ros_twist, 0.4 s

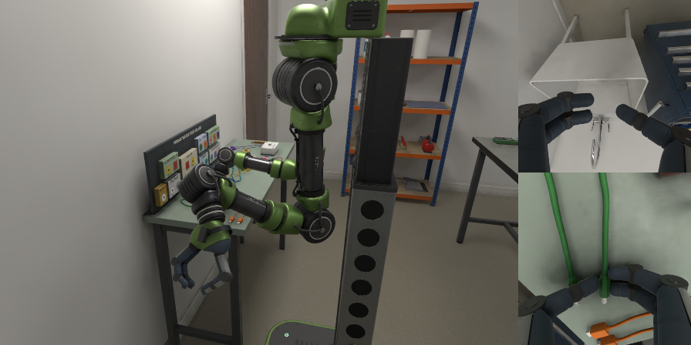R 463 -139 860, -2 4 -100, -40 -92 -3, 9, tips 0 -14 129, 12 12 130, -12 12 131. L 252 519 1051, 13 59 -80, -98 21 -1, 26, tips 0 22 129, 12 -21 130, -12 -21 130. Base. Camera -19 1026 1544, 23 -90 -37, -97 -25 0

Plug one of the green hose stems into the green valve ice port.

right_twist: {linear: {x: -0.002, y: 0.000, z: 0.129}, angular: {x: 0.00, y: 0.00, z: 0.00}}
right_gripper: {position: 0.000}
right_thumb: {thumb_x: 0.000, thumb_y: 0.025, thumb_z: -0.015}
right_index: {index_x: 0.000, index_y: -0.019, index_z: -0.010}
right_middle: {middle_x: 0.000, middle_y: -0.018, middle_z: -0.010}
left_twist: {linear: {x: 0.000, y: 0.000, z: 0.000}, angular: {x: 0.00, y: 0.00, z: 0.00}}
left_gripper: {position: 0.026}
left_thumb: {thumb_x: 0.000, thumb_y: 0.000, thumb_z: 0.000}
left_index: {index_x: 0.000, index_y: 0.000, index_z: 0.000}
left_middle: {middle_x: 0.000, middle_y: 0.000, middle_z: 0.000}
cmd_vel: {linear: {x: 0.000, y: 0.000}, angular: {z: 0.000}}
